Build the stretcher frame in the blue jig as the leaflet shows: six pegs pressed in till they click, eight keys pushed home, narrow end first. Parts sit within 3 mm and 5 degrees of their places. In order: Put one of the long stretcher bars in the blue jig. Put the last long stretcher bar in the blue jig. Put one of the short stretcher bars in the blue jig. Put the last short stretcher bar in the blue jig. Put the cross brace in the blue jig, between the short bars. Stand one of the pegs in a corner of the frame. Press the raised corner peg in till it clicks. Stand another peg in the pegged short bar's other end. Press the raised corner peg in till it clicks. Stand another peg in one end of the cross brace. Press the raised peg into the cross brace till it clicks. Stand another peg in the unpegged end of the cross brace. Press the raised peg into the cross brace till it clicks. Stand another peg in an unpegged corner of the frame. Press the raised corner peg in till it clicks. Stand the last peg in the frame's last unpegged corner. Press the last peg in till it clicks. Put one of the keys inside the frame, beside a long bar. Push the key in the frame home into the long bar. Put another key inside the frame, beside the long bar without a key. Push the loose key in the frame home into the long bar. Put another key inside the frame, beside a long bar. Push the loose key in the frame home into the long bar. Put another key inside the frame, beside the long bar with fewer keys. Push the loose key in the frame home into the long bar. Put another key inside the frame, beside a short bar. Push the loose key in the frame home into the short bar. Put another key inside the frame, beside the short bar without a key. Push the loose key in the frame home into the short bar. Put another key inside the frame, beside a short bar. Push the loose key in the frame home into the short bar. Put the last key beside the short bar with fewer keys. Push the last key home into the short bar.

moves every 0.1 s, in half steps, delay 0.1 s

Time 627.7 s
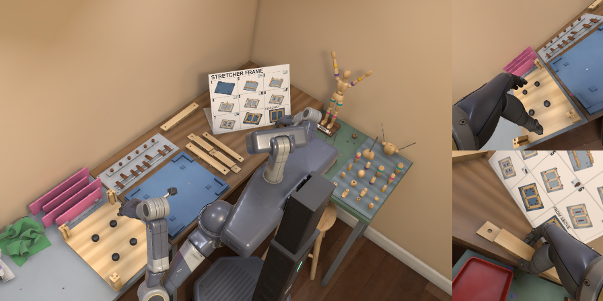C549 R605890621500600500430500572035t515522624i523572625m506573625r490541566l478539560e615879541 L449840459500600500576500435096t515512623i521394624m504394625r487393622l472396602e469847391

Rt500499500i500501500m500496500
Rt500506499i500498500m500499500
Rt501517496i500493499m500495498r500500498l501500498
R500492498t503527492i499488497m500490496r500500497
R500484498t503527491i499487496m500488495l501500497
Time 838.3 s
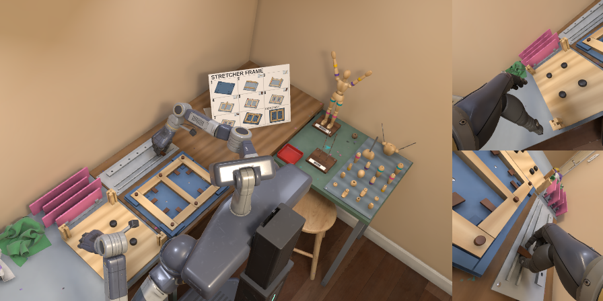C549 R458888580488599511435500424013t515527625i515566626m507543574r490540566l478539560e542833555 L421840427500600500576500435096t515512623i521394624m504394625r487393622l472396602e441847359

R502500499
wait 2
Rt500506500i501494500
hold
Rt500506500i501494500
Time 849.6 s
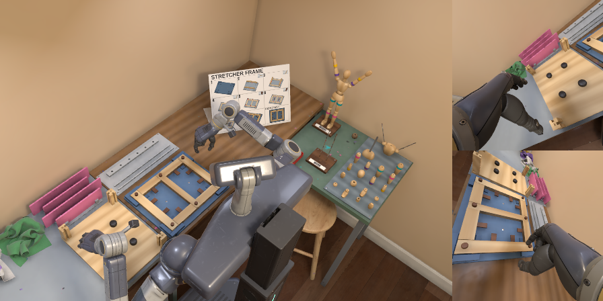C549 R506861563500600500405500467025t515519625i515574625m506543574r490541566l478539560e593839546 L422840427500600500576500435096t515512623i521394624m504394625r487393622l472396602e441847359

hold
R500500498
hold
hold
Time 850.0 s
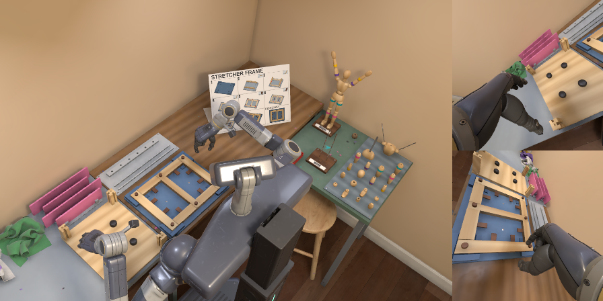C549 R506861564500600500406500467025t515519625i515574625m506543574r490541566l478539560e593839546 L422840427500600500576500435096t515512623i521394624m504394625r487393622l472396602e441847359

hold
hold
hold
hold
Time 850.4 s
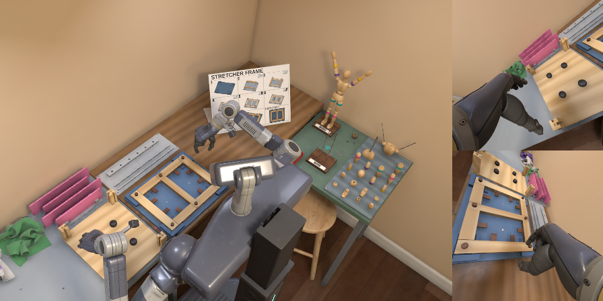C549 R506861563500600500406500467025t515519625i515574625m507543574r490541566l478539560e593839546 L422840427500600500576500435096t515512623i521394624m504394625r487393622l472396602e441847359

done
